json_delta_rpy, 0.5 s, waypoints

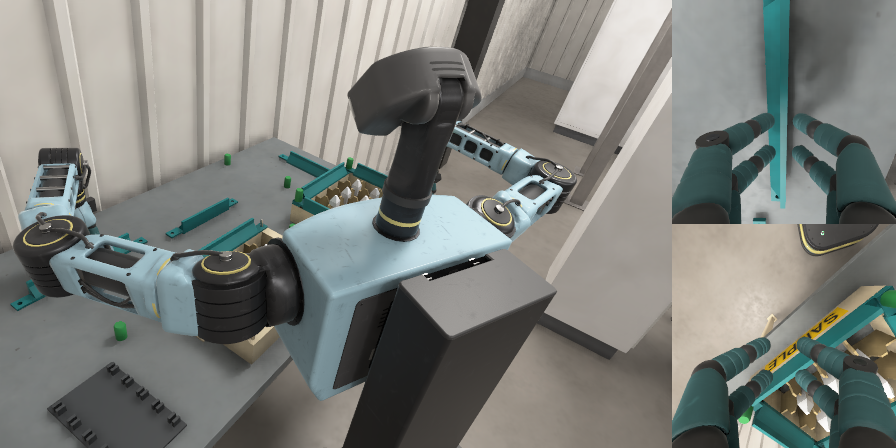R 422 -424 152, 0 0 -100, 26 97 0, 24, tips 19 -20 131, 19 20 131, -19 19 131, -19 -19 131. L 582 387 52, 0 0 -100, 89 45 0, 17, tips 19 16 131, 19 -17 131, -19 -16 131, -19 16 132. Base. Camera -304 384 760, 65 -50 -57, -51 -85 17

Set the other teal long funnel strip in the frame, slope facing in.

{"right": {"grip": 0.22, "thumb": {"thumb_x": 0.0, "thumb_y": 0.1, "thumb_z": -0.1}, "index": {"index_x": 0.0, "index_y": 0.3, "index_z": 0.1}, "middle": {"middle_x": 0.0, "middle_y": 0.6, "middle_z": -0.1}, "ring": {"ring_x": 0.0, "ring_y": -0.7, "ring_z": -0.1}}, "left": {"position": {"x": 0.4, "y": -0.4, "z": -12.7}, "rotation": {"roll": 0.0, "pitch": -0.2, "yaw": 0.0}, "grip": 0.00, "thumb": {"thumb_x": 0.0, "thumb_y": -6.6, "thumb_z": 0.1}, "index": {"index_x": 0.0, "index_y": 10.4, "index_z": 0.1}, "middle": {"middle_x": 0.0, "middle_y": 6.7, "middle_z": -0.7}, "ring": {"ring_x": 0.0, "ring_y": -7.1, "ring_z": -0.8}}, "base": {"forward": 0.0, "left": 0.2, "turn_left": 0.0}}
